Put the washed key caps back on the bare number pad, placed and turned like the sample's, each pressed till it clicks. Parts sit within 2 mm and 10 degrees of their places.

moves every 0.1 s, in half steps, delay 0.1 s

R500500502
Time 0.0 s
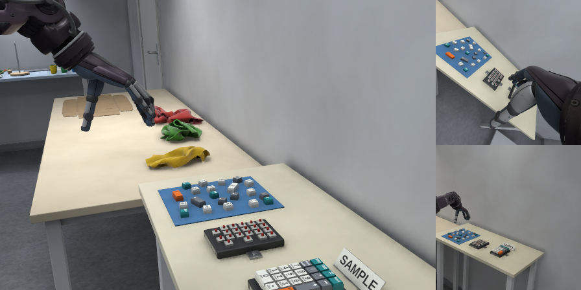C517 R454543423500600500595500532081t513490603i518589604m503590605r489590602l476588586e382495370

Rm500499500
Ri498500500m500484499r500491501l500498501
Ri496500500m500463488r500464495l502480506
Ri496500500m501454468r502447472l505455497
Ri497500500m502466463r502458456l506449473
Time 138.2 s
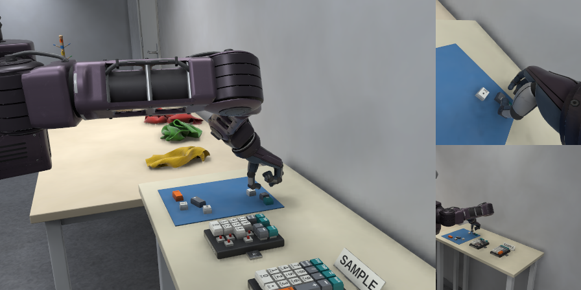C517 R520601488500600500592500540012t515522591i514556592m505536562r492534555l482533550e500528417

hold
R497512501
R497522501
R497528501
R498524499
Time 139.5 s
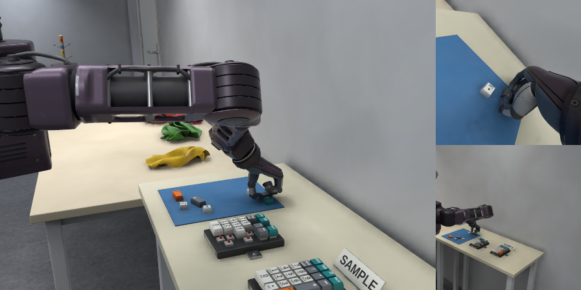C517 R520607488500600500592500540007t515525590i515552592m505536562r492534555l482533550e500532418

R497496501r500500498l501500498
R497490501t501507497i501493497m500500497r500500498l501500498
R497466501r500500498
R498446499500498500500m500500497r500500498l500500498
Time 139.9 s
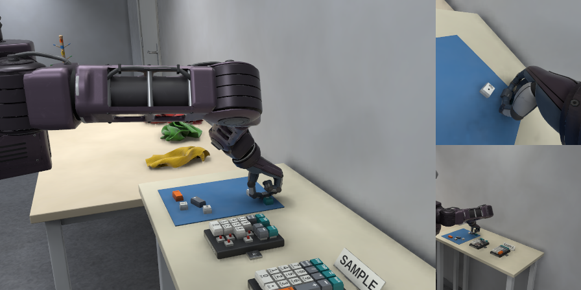C517 R520607488500600500592500540006t514525590i515551591m506536559r492534553l482533547e500532417

R496444494500486500500r500500498l500500498
R495458487500472500500e503464466
R493476479500454500500m500500498r500500498l500500498e503470448
R490490471500442500500e502480441
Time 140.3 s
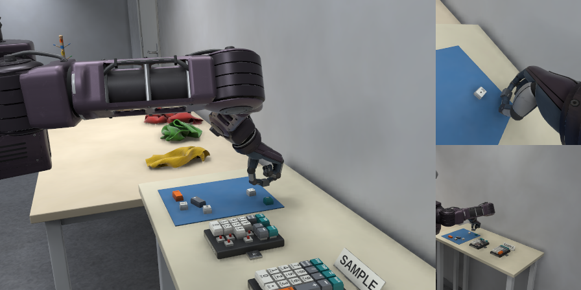C517 R520597487500600500588500547006t515525590i515551592m506536556r492534550l482533545e501526413

R489498463500428500500e499480433
R488500461500420500500m500501498r500501499l500501499e497484434
R487500463499424502500e496488449
R489498468500432500500e495482464
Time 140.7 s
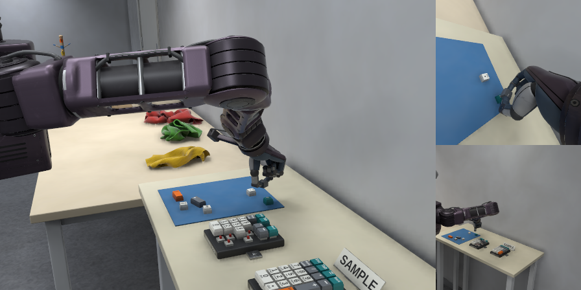C517 R518597480500600500559500581006t515525590i515551592m506537554r492534549l482534544e501522401

R492498471500438500500e496486476
R493500472501438498500r500501499l500501499e496516462
R493498470500436500500e496552454
R489500468500434500500
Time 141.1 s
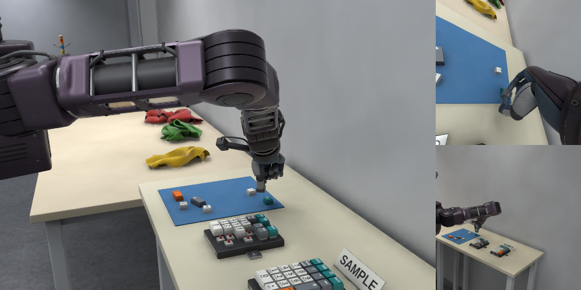C517 R517596474500600500520500598007t515525590i515551592m506538553r492535548l482535543e500521394

R488498465500428500500
R487498458500412500500
R484500450500396500500
R483500447500388500500
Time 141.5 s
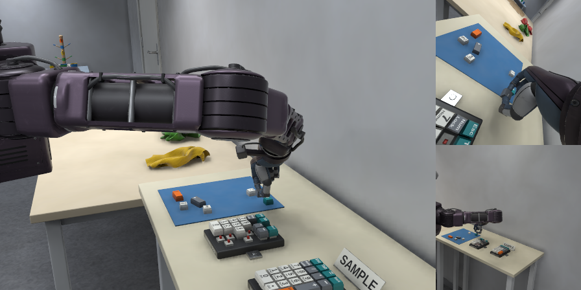C517 R516596467500600500473500596007t515525590i515551592m506538553r492535547l482535542e499532388

R483500447500388500500e505512536
R484500450500392500500e509488549
R485500453498396499500e511456559
R486500455498402499500
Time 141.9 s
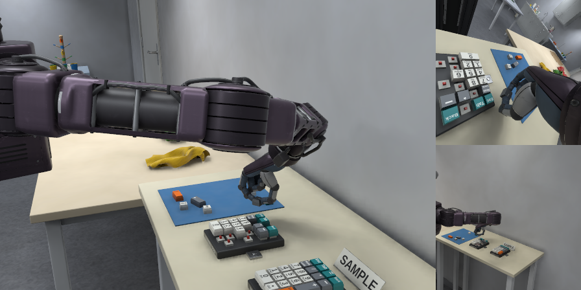C517 R513596457500600501416499554007t515525590i515551592m506538553r492535547l482535542e500535394

R490498457498412499500
R491500460498424499500e496412576
R494502466497434496500e492428567
R495504473497448496500e491456545
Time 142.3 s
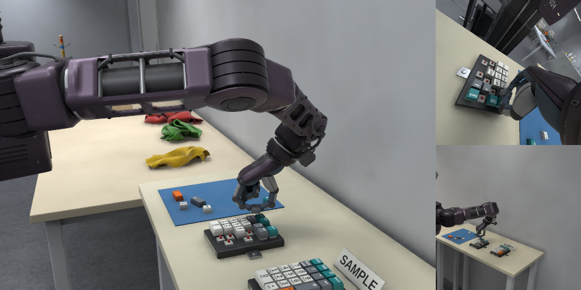C517 R511597449499600501400499497007t515525590i515551592m506538553r492535547l482535542e501521406

R495506482498464499500e496484527
R496506489500480500500
R497506496
hold
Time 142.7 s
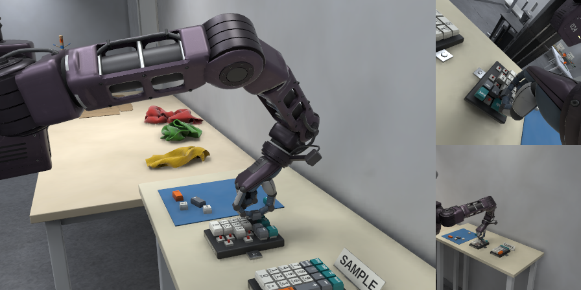C517 R510598445500600500404500471007t515525590i515551592m506538553r492535547l482535542e500516413

hold
hold
R497504501498498499500
R496508500t500505498i501494497r499501499
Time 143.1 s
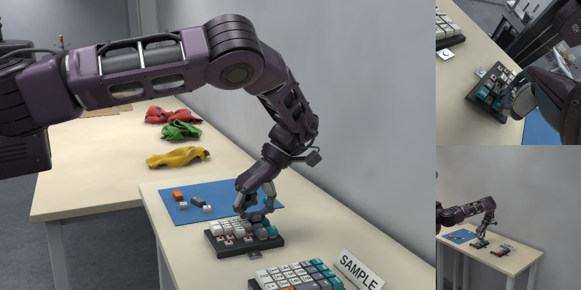C517 R510599445500600500405500470007t515525590i515551592m506538553r492535547l482535542e500516413

R496510500500498500500t500504499i501495498
R497510501500498500500r500501500l500500501
Rt500503499i501496499m500500501r500500501
Rt500502499i501497499
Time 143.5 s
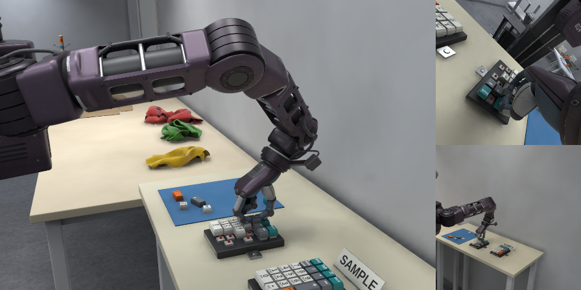C517 R510601445500600500405500469007t515525591i515551591m506538553r491536547l481535543e500517413

Rt500501500i500499500
Rt500499500i499501500m500500499r500500499l500500499
Rt500497500i499504500m500500499
Rt500496500
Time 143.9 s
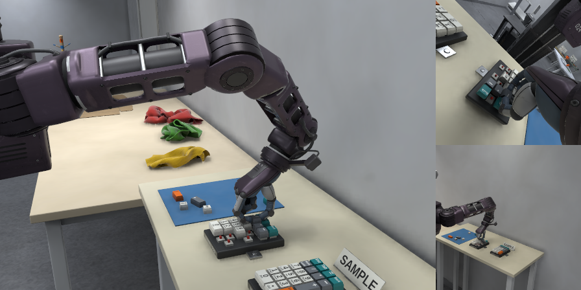C517 R510601445500600500405500469008t515524591i515551591m506538553r491536547l481535543e500517414

hold
hold
R503494504503500495500i500502501e500498487
R508490506503500490500e502500483
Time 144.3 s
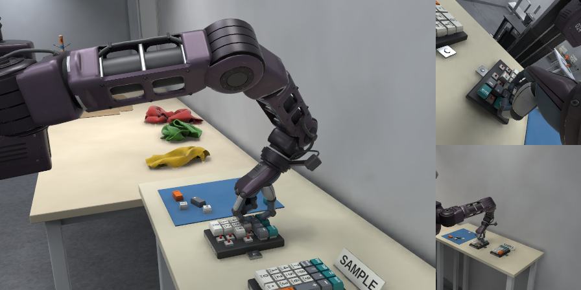C517 R510601445500600500405500469012t515521590i515554591m506537553r492536547l481535542e500517414

R517490511503500488500t500501500i500503500m500500501e502504487
R523498511503500488500i500502500m500499504r500498502l501498502e503512495
R519508511i500501500m500500505r500498505l501498505e502520496
R508516506m500500505r500499504l501499504e501522494
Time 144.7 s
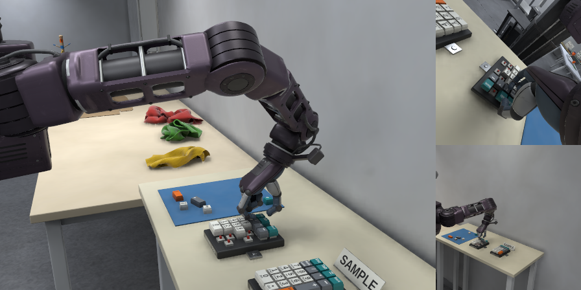C517 R514600447507600502405508469012t515522590i515557592m506537555r492535548l482534543e500518411

R499516502501500498500m500500505r500500503l500500502e502516496
R498518499l500500501
R500516500i499502503r500500502l500500501
Rl500500501
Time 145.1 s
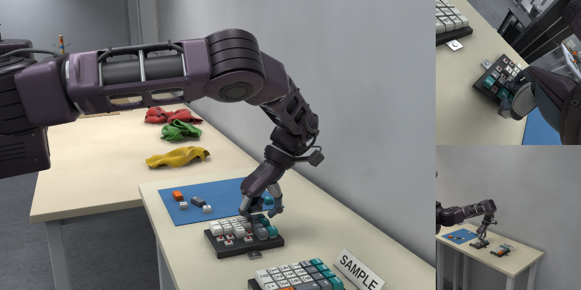C517 R514601447508600503405508469011t515522590i515554588m506537561r492534552l482533547e500521411

Ri498504505r500500502l500500501
Rl500500501
Ri498505506
R502506501500500500500i498506506l501500501
R504494502499500502500i498506506e496482513
R496486509497500505500i498507506e492470530
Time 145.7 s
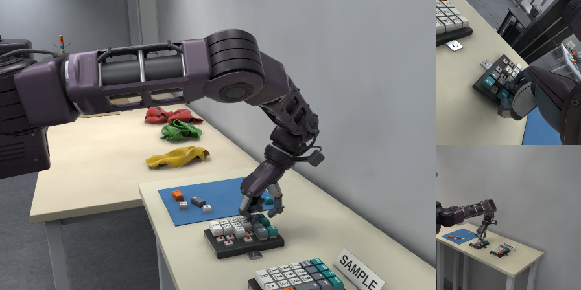C517 R514601447507600502405508469011t515522590i515554590m506537561r492534554l482533548e500521411

R480482523496500507500e490466544
R457484542497500510500e489476541
R441490558498500508500i501498498r500500501e494496539
R428496570497498505500i501496496m500500501l500499501e496512527
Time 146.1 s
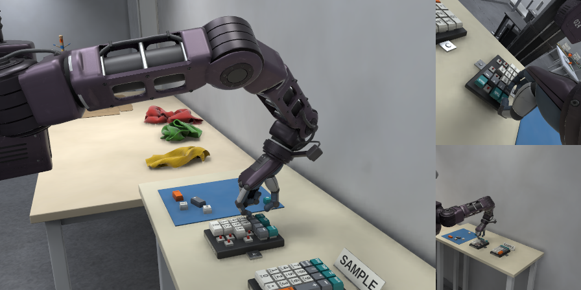C517 R512598451503600501405503469014t515522590i513561596m506537561r492534554l482533549e499516418

R419500579e498522528
R411500586l500500501e494520535
R406500592502498501500e488516552
R406500592e480506564
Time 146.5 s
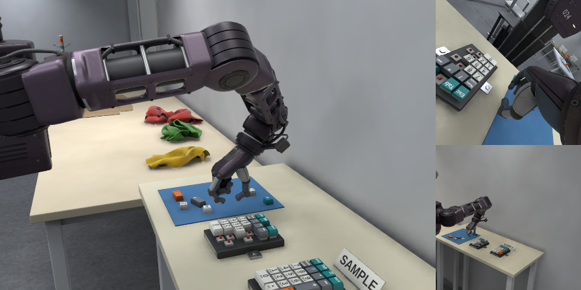C517 R497598465500600499405500468013t515522590i514557592m506537562r492534555l482533550e498519425

R408500589e479516565
R413502582e478520558
R421506575e477526556
R435508564500498500500e477532551
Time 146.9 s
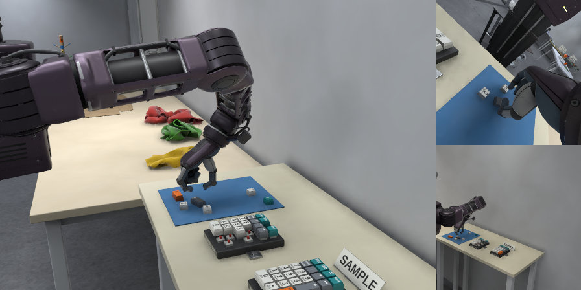C517 R480598482500600500406500467012t515522590i514557592m506537562r492534555l482533550e494522437

R449512551e481532535
R464512533e485522526
R480510519e491512514
R488506510
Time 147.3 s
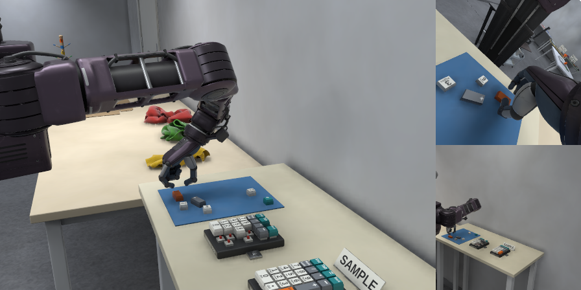C517 R470600492500600499406500466012t515522590i514557592m506537562r492534555l482533550e490527445

R494506504
hold
hold
hold
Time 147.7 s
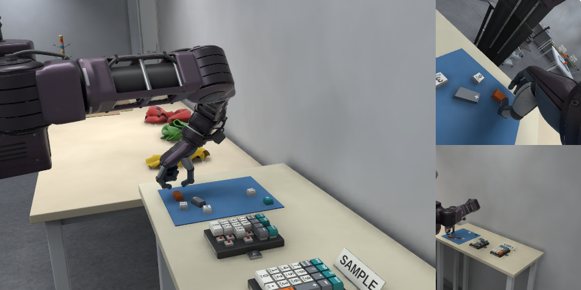C517 R468601494500600499406500466012t515522590i514557592m506537562r492534555l482533550e489528446

R498512499
R498524499
R497528501
R497524501
R497516501
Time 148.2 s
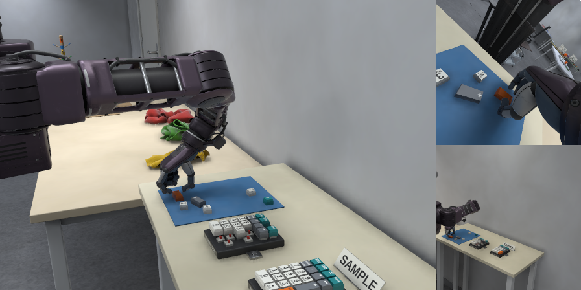C517 R468605494500600500406500466012t515522590i514557592m506537562r492534555l482533550e489531447

R498510499t500504500i501495500
hold
Rt500504500i501495500
Ri501495500
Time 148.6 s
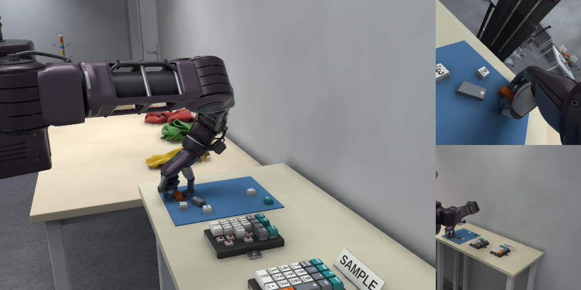C517 R468607494500600500406500466008t515525591i515553592m506537562r492534555l482533550e489533447

Rt500499499i500498499
Rt500502498i500496497m500500498r500500499l500500498
Rt500505497i500494496m500500497r500500497
Rl501500498
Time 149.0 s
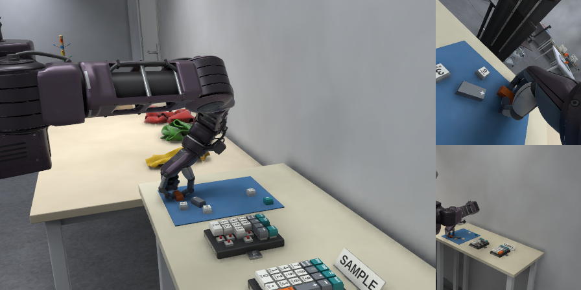C517 R468607494500600500406500466007t515524590i515551591m506537562r492534555l482533550e489533447

Rt500507498i501493498m500500497r500500498l501501498
R497496501r500500498
R497490501i501493497m500500497r500500498l500500498
R497468501t501507497r500500498l500500498
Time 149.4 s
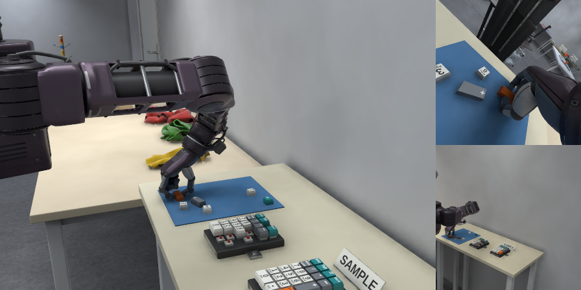C517 R468607494500600500406500466006t514525590i515551592m506537558r492534552l482534547e489533447

R499446497501502498500
R508444479501516498500m500500498r500500498l500500498
R517458457500530500500e532452434
R529478432499550502500e544468401
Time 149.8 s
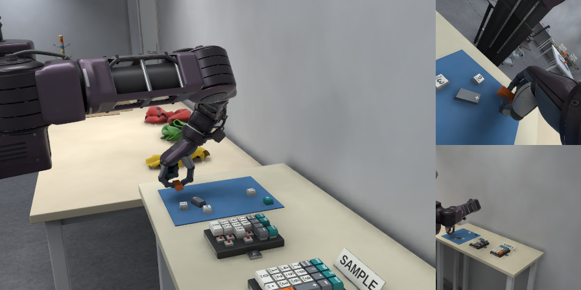C517 R469599493501600500405501469006t515525591i515551592m506537556r492534550l482534545e491527444

R538490414499564502500m500501498r500501498l500501499e548488365
R548498397500576500500e544506332
R552500385500584500500e527500317
R554500380500588500500
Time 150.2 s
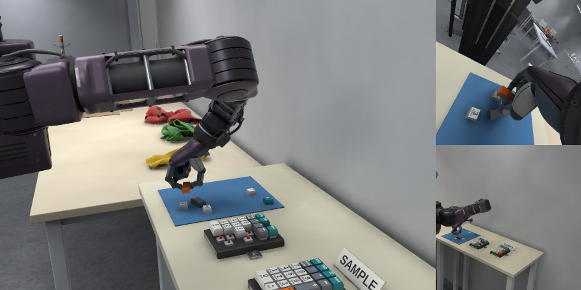C517 R476597477500600500400500508007t515525591i515551592m506538553r492535547l482534543e500524420

R553498377500590500500r499501499e482498309
R555498378500590500500e462508314
R553500381499588502500e443520321
R548502392500580500500e431522349
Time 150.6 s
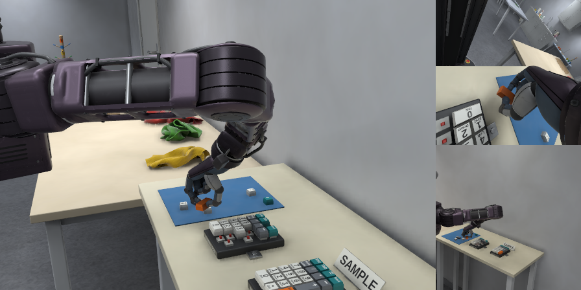C517 R487597454500600500422500563007t515525591i515551592m506538553r491536547l482535543e497523383

R542504405498572499500e431524377
R534506425498556499500
R525506443498542499500
R513508469500522500500
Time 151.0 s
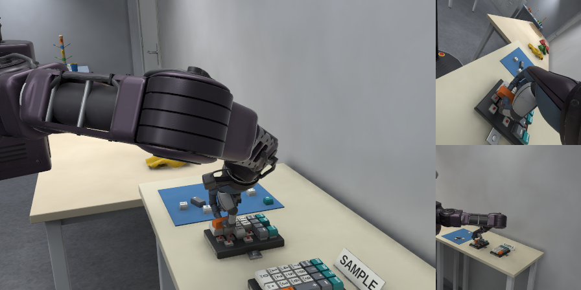C517 R496597435500600500461500592007t515525591i515551592m506538553r491536547l482535543e485528358

R505506489500510500500
hold
hold
hold
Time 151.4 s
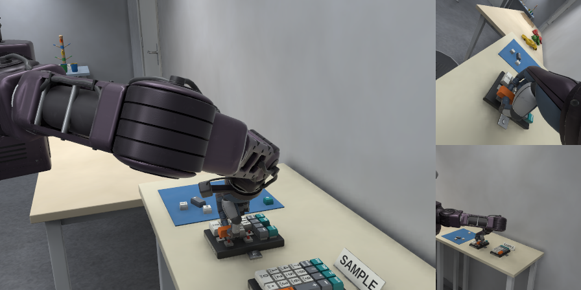C517 R498598431500600500471500596007t515525591i515551592m506538553r491536547l482535543e481529354

R497510501t500506498i501494497
R497518501500502500500t501505498i501495497
R497518501t501504498i501496497
R498512504i501496498m500500501r500500501
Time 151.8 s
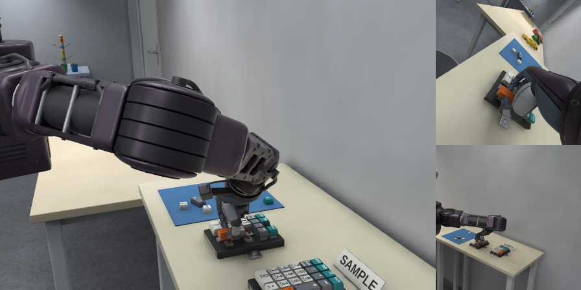C517 R498600430500600500471500596007t515525591i515551592m506538553r491536547l482535543e482529354

Rt500503499i501497499
Rt499502499i500498499l500500501
R497500501t500501500i500499500
Rt500499500i500501500m500500499r500500499l500500499
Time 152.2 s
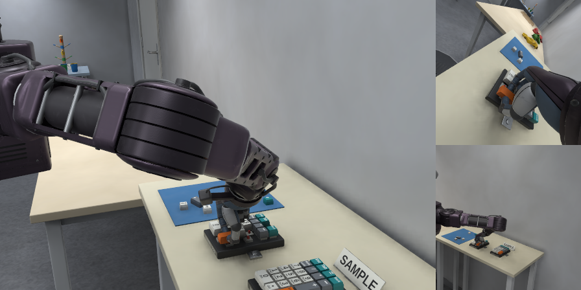C517 R498602431500600500472500596007t515525591i515551592m506538554r491536548l482535543e482529355

Rt500496500i500503500l500500499
Ri500504499
hold
Rt500501500
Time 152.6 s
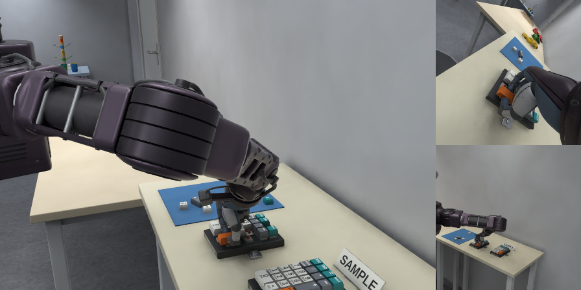C517 R498602430500600500472500596011t515522591i515552591m506538553r491536547l481535543e482529355

Rt500501500i499503501
R499498502498500499500i499504502
R501490498495500497500
R504482493490500497500i499504502
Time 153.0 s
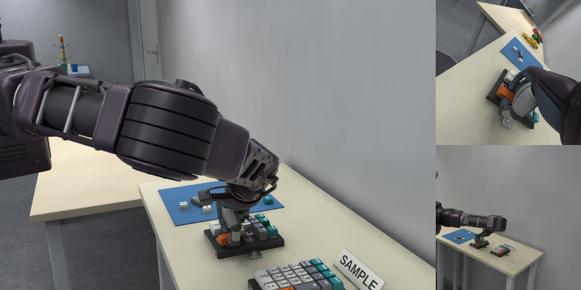C517 R498602430500600500472500596011t515522591i515553591m506538553r491536547l481535543e482529355

R509484482488500497500i500503500m500499502r500500501l501500501
R512494475488500497500i500500499m500499505r500499503l501499503
R510508480r500498506
R504516491496500498500m500500505r500499505l500499504
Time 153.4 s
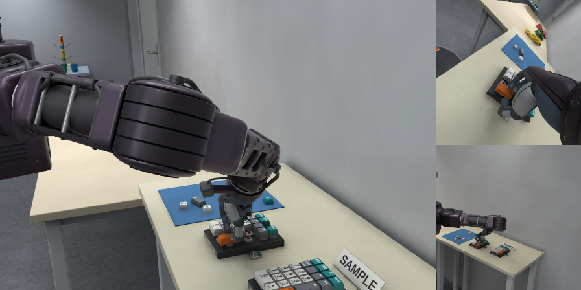C517 R499599427502600494472507596013t515522591i514557592m506537555r491535548l482534544e481528354

R498518499m500500505
R498518499r500500502l500500502
R498516499i500501503r500500502
Ri499502504l501500501
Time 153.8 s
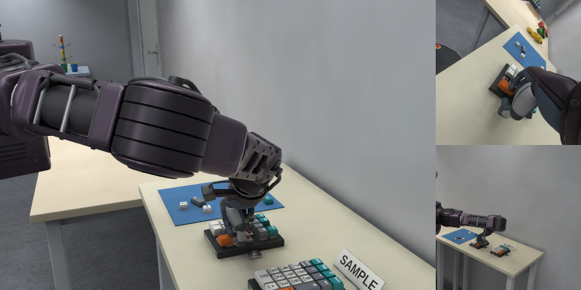C517 R500601426503600493472508596011t515522591i515555589m506537561r491534553l481533548e481529354

Ri499503505
Ri499504505
Ri499504506l500500501
R500508496i499505506
R500494496499500502500
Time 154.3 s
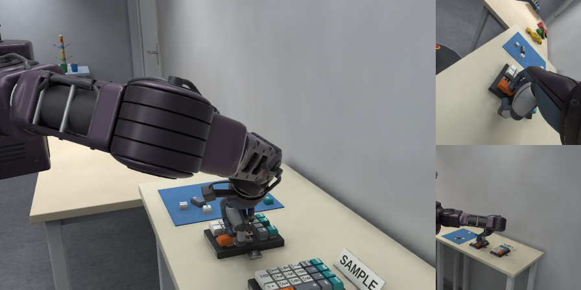C517 R500601427503600493472507596011t515522591i515554590m506537562r491534555l482533549e481529354

R503486508504500502500i499506505
R512484530508498502500
R521486562508498502500i499502501
R531492586508498502500i500498497
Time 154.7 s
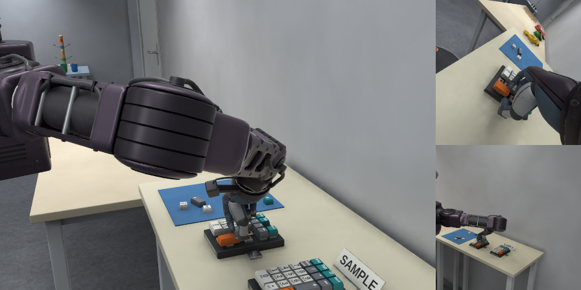C517 R501598429501600497472503596014t515522591i514560595m506537562r491534555l482533550e482529354

R539496608i501497497e560490592
R545500618i501497497r500500501e563492609
R546500625502498501500e557496619
R545500627
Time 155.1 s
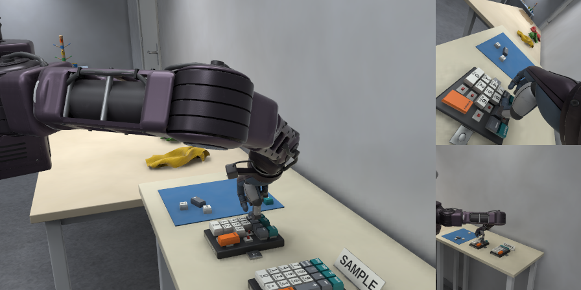C517 R509598450500600499471501596012t515522591i514557592m506537562r491534555l482533550e493527370

R543502621
R540504613501500498500
R534508594
R526512575
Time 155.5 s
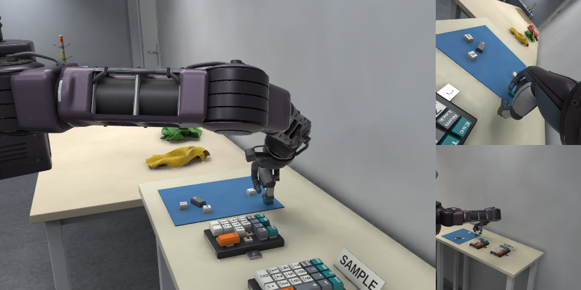C517 R518599472499600500469500595012t515522591i515556591m506537562r491534556l482533550e500530394

R517512551501500498500
R510510529
R505506513
R500504504
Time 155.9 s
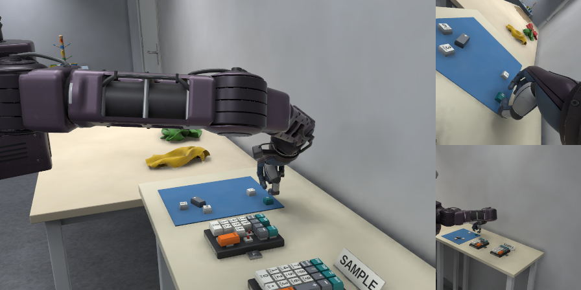C517 R521601482500600500469500595012t515522591i515556591m506537562r491534556l482533550e501534406

hold
R497500501
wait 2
R497512501
R497524501e497506505
